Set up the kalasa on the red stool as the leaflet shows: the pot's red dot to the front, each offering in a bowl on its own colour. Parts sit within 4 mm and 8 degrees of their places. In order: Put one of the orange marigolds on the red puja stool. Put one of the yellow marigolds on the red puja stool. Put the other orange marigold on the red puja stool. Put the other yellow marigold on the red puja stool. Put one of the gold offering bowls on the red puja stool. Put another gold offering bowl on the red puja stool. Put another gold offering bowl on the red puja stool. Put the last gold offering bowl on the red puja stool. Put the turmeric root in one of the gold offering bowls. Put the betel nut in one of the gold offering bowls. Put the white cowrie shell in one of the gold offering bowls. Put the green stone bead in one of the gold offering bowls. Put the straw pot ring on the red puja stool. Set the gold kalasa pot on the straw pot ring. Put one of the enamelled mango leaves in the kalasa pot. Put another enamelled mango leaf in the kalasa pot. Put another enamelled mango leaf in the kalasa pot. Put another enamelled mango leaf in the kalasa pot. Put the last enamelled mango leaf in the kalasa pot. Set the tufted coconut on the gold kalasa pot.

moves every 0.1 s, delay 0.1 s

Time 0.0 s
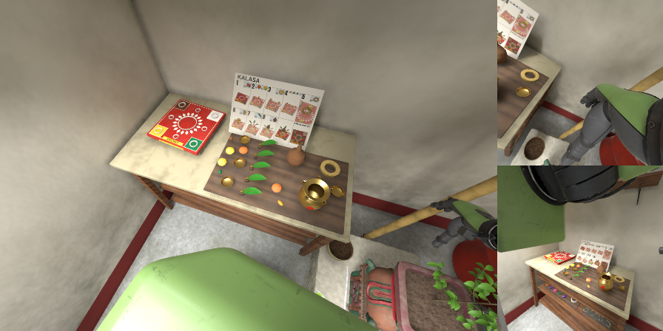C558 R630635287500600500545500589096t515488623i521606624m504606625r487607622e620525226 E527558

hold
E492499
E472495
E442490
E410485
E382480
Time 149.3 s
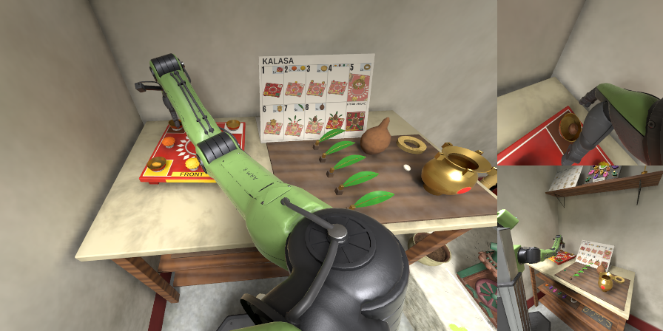C545 R430595410499600500463500593096t515490624i524602626m506604625r490540566e481577336 E450545

R500499499500510508500t500506500i500491499m500489499
R500498499501515512500t500504500m500495500
R500497499501514512500t500503500i500499500m500498500
R500498498500510509500t500502500i500499500m500499500
R500499499500505505500t500502500
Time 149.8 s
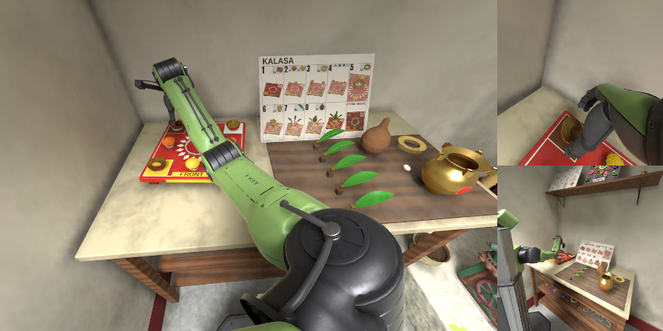C545 R430594410482598503484494598075t515502624i523591625m506591625r490540566e484583335 E450545

hold
hold
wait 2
R500504500499500500500
R500508500
R499513500
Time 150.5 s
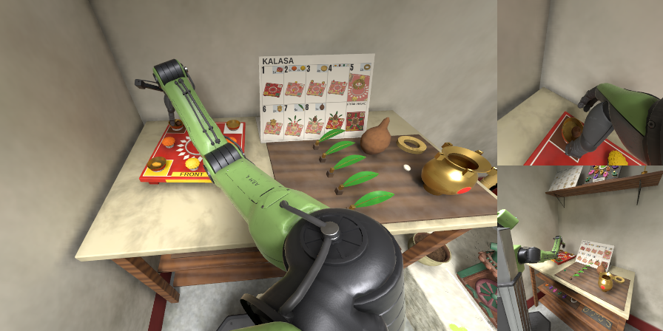C545 R430594410479598503487494599073t515503624i523590625m506591625r490540566e484584334 E450545

R499516500500501500500t500504500i500495500m500496500
R500515500t500505500i500494500m500495500
R500510500t500505500i500494500m500495500
Rt500505500i500495500m500495500
R500501499t500505500i500495500m500495500
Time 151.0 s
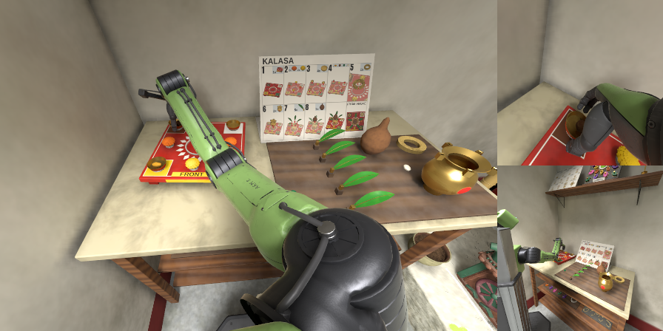C545 R429601410479598503488495599064t515507624i523585625m506586625r490540566e485588333 E450545

Rt500504500i500495500m500495500
R500500500t500504500i500495500m500495500
Rt500504500i500495500m500495500
Rt500504500i500495500m500495500
Rt500499500i500501500m500495500
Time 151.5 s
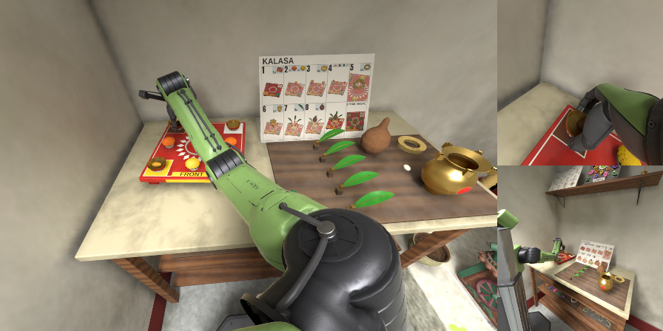C545 R429602410479598503488495599050t515513624i523577625m506579625r490540566e485588333 E450545

Rt500503500i500499500m500499500
Rt500508499i500497499m500499499r500500498
Rt501514499i500494500m500497499r500500497
Rt501512499m500496499
R500494500t501512499i499493500m500493499r500500497
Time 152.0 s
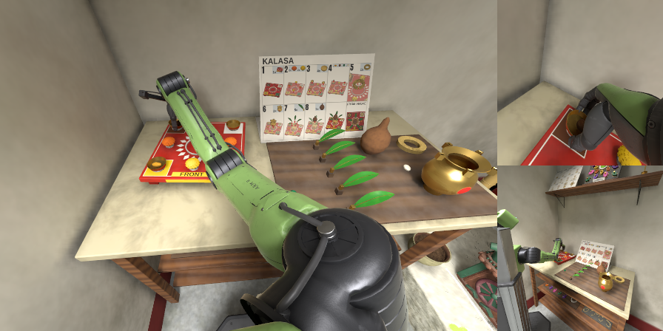C545 R430602410479598503488495599047t515515624i524576625m506577625r490540564e485588333 E450545

R500488500500499500500i499492499r500500497
R500483499502496497500
R499483499503492494500r500500497
R499489499504488492500
R499497498505486490500
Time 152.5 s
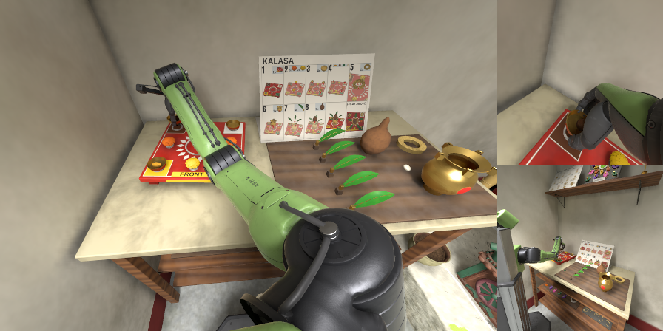C545 R430596410483599504481493598046t515515625i524576626m506576625r490540560e484585334 E450545

R499500499505489492500r500501498
R499500499503493495500
hold
R500500500501499500500r500501499
hold
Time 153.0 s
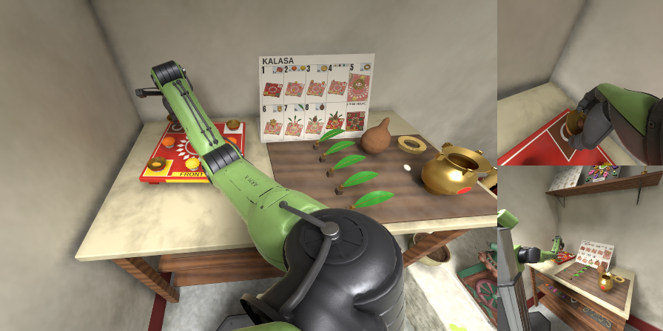C545 R430595410494600508464490593046t515515625i524576626m506576625r490541557e483584334 E450545

R500499500500500500500
Rr499501499
hold
hold
R500504500498502500500
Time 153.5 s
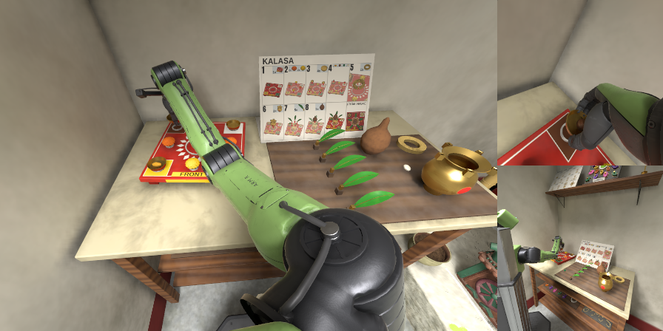C545 R430595410494599509463490593046t515515625i524576626m506576625r489543556e483585334 E450545

R500508500496503501500
R500512501495504501500
R500514501495505501500
R500512500
R500508500499501500500
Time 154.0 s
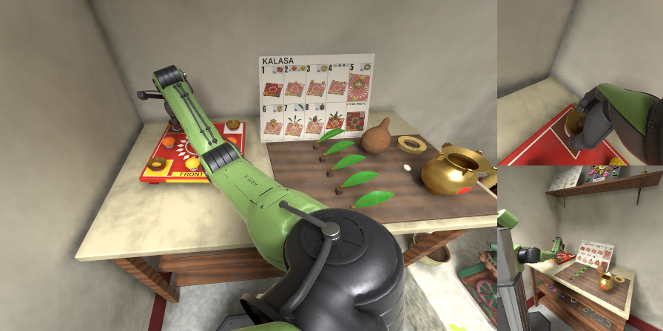C545 R429601410493600501470497595046t515515625i524576626m506576625r489543556e483584334 E450545

hold
hold
R500501499t502509499i499495499m500497499
Rt501503500i500498500m500499500
Rt500499500i500501500m500501500
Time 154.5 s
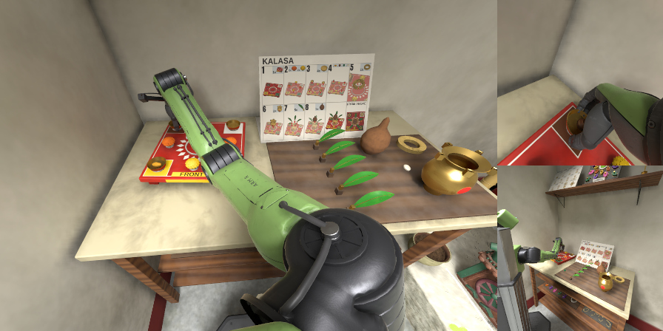C545 R429602410493600501470497595045t515516624i524575626m506576625r489543556e483584334 E450545

R500500500t500497500i500502500m500502500
Rt500496500i500503500m500503500
Rt500495500i500504500m500504500
Rt500489500i500512500m500512500r500498504
Rt500492500r501499505
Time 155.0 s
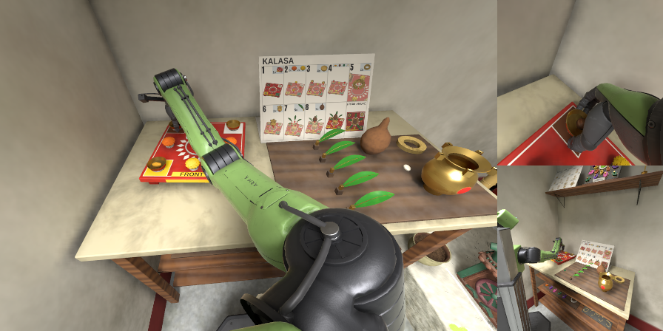C545 R430603410493600501470497595054t515511625i524580626m506580625r489543556e483585334 E450545

Rr501499505
Rr500499506
Rr500499505
R501500500r500499504
hold
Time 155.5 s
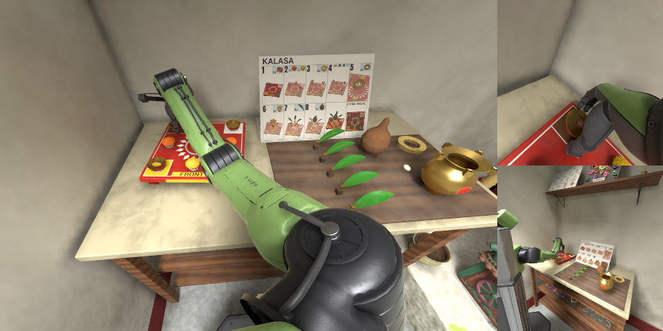C545 R430602410493600501470497595071t515504624i524589626m506590625r490541564e483584334 E450545

hold
hold
R499492500
R499485500
R500481499
R500483499500500500500
